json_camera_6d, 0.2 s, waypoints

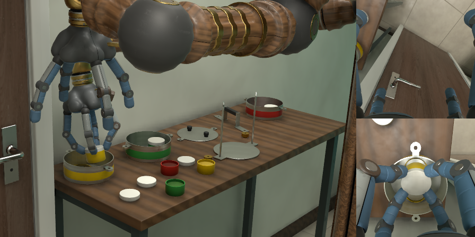R -238 80 1686, 15 98 15, -99 16 -2, 46, tips 0 -32 178, 33 0 177, 0 34 178, -32 -1 177. L -202 -23 1280, -4 95 31, 56 28 -78, 195, tips 0 110 179, 110 0 179, 0 -110 179, -110 0 179. Camera 711, 4 -95 -32
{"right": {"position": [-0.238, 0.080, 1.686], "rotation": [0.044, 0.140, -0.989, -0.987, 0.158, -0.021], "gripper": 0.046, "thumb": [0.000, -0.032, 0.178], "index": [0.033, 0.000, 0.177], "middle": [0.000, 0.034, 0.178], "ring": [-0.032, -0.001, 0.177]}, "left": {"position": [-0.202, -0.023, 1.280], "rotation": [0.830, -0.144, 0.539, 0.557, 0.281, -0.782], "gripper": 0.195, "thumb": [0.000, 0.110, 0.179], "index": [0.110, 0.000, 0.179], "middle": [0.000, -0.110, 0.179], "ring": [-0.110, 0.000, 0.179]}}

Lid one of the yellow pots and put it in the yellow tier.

{"right": {"position": [-0.239, 0.105, 1.695], "rotation": [0.052, 0.140, -0.989, -0.986, 0.163, -0.028], "gripper": 0.031, "thumb": [0.000, -0.005, 0.163], "index": [-0.004, 0.000, 0.155], "middle": [0.000, -0.005, 0.154], "ring": [0.005, 0.000, 0.155]}, "left": {"position": [-0.202, -0.023, 1.280], "rotation": [0.830, -0.144, 0.539, 0.557, 0.281, -0.782], "gripper": 0.195, "thumb": [0.000, 0.110, 0.179], "index": [0.110, 0.000, 0.179], "middle": [0.000, -0.110, 0.179], "ring": [-0.110, 0.000, 0.179]}}
